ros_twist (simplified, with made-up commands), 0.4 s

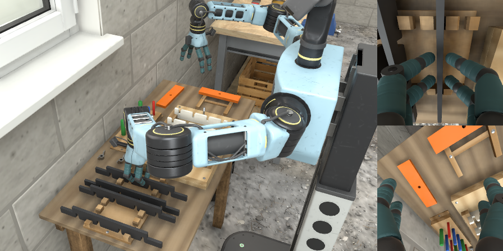R 483 -341 141, 0 0 -100, -87 50 0, 112, tips 19 -66 131, 19 66 131, -19 66 131, -19 -66 131. L 453 219 12, 0 0 -100, 0 -100 0, 13, tips 18 15 131, 19 -14 132, -19 -14 131, -19 15 131. Base. Camera 38 969 836, 27 -76 -59, -93 -36 4

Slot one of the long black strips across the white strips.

right_twist: {linear: {x: 0.000, y: 0.000, z: 0.000}, angular: {x: 0.00, y: 0.00, z: 0.00}}
right_gripper: {position: 0.112}
right_thumb: {thumb_x: 0.000, thumb_y: 0.000, thumb_z: 0.000}
right_index: {index_x: 0.000, index_y: 0.000, index_z: 0.000}
right_middle: {middle_x: 0.000, middle_y: 0.000, middle_z: 0.000}
right_ring: {ring_x: 0.000, ring_y: 0.000, ring_z: 0.000}
left_twist: {linear: {x: 0.000, y: 0.000, z: 0.000}, angular: {x: 0.00, y: 0.00, z: 0.00}}
left_gripper: {position: 0.001}
left_thumb: {thumb_x: 0.000, thumb_y: -0.007, thumb_z: 0.000}
left_index: {index_x: 0.000, index_y: 0.005, index_z: -0.002}
left_middle: {middle_x: 0.000, middle_y: 0.013, middle_z: 0.000}
left_ring: {ring_x: 0.000, ring_y: -0.008, ring_z: -0.001}
cmd_vel: {linear: {x: 0.000, y: 0.000}, angular: {z: 0.000}}
